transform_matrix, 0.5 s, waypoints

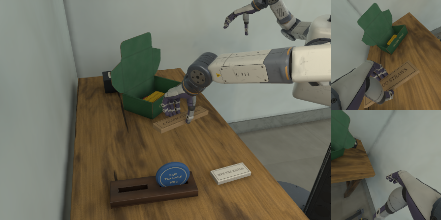R 492 -250 279, 17 0 -99, 99 -1 17, 96, tips 15 -12 123, 21 106 124, 4 106 125, -13 107 122, -28 104 102. L 392 464 160, -1 1 -100, -93 37 1, 40, tips 16 -18 124, 21 -74 125, 4 -73 125, -13 -73 121, -28 -70 109. Base. Camera 42 1093 607, 47 -72 -51, -84 -55 0
right matrix: 0.007 0.986 0.169 0.492 1.000 -0.007 0.001 -0.250 0.002 0.169 -0.986 0.279; gripper: 0.096; thumb: 0.015 -0.012 0.123; index: 0.021 0.106 0.124; middle: 0.004 0.106 0.125; ring: -0.013 0.107 0.122; little: -0.028 0.104 0.102
left matrix: -0.369 -0.929 -0.010 0.392 -0.929 0.369 0.005 0.464 -0.001 0.011 -1.000 0.160; gripper: 0.040; thumb: 0.016 -0.018 0.124; index: 0.021 -0.074 0.125; middle: 0.004 -0.073 0.125; ring: -0.013 -0.073 0.121; little: -0.028 -0.070 0.109
base: 0.000 0.000 0.000

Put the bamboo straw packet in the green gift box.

right matrix: 0.006 0.986 0.169 0.492 1.000 -0.006 0.002 -0.250 0.003 0.169 -0.986 0.279
left matrix: -0.284 -0.959 -0.007 0.468 -0.959 0.284 0.004 0.393 -0.002 0.008 -1.000 0.154; gripper: 0.025; thumb: 0.015 -0.029 0.123; index: 0.021 -0.067 0.124; middle: 0.004 -0.069 0.124; ring: -0.013 -0.072 0.121
